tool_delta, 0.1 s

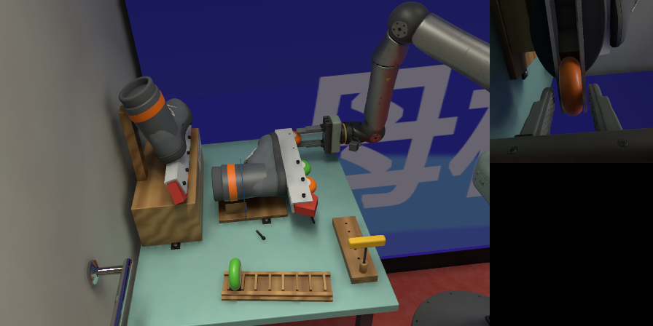R 117 738 1139, -100 0 -6, 0 -100 0, 36. Base. Camera 833, -4 58 81, 100 7 0

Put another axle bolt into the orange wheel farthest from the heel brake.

R500502475500500500500 B500500500
